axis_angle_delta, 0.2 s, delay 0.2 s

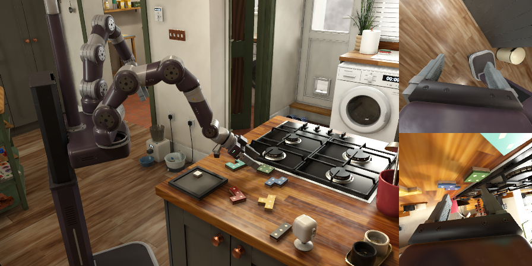R 569 -422 73, 68 -39 -61, 52 85 3, 71. L 347 374 140, 25 -25 -93, -43 -89 12, 94. Base. Camera -113 -1447 754, 36 84 -42, 91 -41 -3

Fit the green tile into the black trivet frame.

right position: 1.1 0.0 0.0; rotation: -0.24 0.05 0.97 17.2
left position: 0.0 0.0 0.0; rotation: 0.49 -0.87 0.10 0.1
base: 0.0 0.0 0.0
